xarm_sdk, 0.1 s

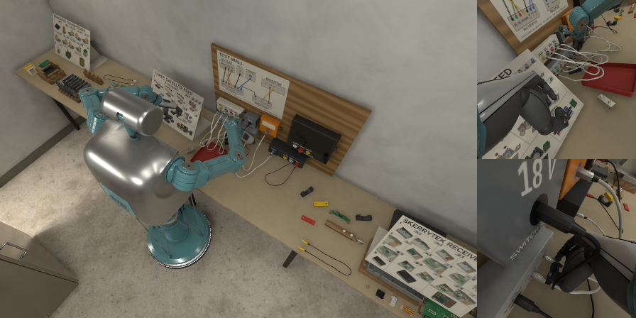R 607 -194 44, 36 25 -90, 3 -97 -26, 0, tips 18 37 106, 18 58 108, 7 45 63. L 413 202 184, -14 -23 -96, -84 54 0, 10, tips 17 -29 106, 18 -65 108, 6 -43 74. Base. Camera -274 -700 1418, 45 29 -84, 55 -83 1
right.set_servo_cartesian([606.6, -194.5, 43.8, -164.1, -21.1, -4.1])
right.set_gripper_position(0)
right.move_thumb(18.4, 37.3, 106.0)
right.move_index(18.4, 57.6, 107.7)
right.move_middle(6.6, 45.2, 62.8)
left.set_servo_cartesian([413.2, 201.6, 184.4, -179.9, -15.5, -122.7])
left.set_gripper_position(90)
left.move_thumb(17.4, -29.2, 105.8)
left.move_index(17.5, -65.5, 107.6)
left.move_middle(6.1, -43.2, 73.6)
base.move(0.0, 0.0, 0.0)

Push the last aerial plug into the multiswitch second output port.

right.set_servo_cartesian([611.9, -193.4, 47.8, -164.1, -21.2, -4.1])
right.move_thumb(18.4, 47.3, 101.0)
right.move_index(20.4, 47.6, 102.7)
right.move_middle(6.6, 45.2, 62.9)
left.set_servo_cartesian([413.4, 201.6, 184.3, -179.9, -15.5, -122.7])
left.set_gripper_position(94)
left.move_thumb(17.3, -29.0, 105.9)
left.move_index(17.5, -65.3, 107.5)
left.move_middle(5.8, -43.6, 73.6)
